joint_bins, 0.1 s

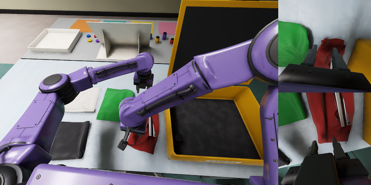R joints 132 -6 56 118 -45 -50 114, 294 45 88, 0 -1 -100, -8 -100 1, 45. L joints 79 18 94 80 -65 -108 -86, 534 26 83, 0 0 -100, -5 -100 0, 44. Torso joints 677. Base. Head 6 54. Camera 122 7 643, 58 6 -81, 10 -100 0

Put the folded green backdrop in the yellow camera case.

126 128 129 121 132 122 123 133 130 132 128 130 130 127 128 131 128 128 128 128 128 128
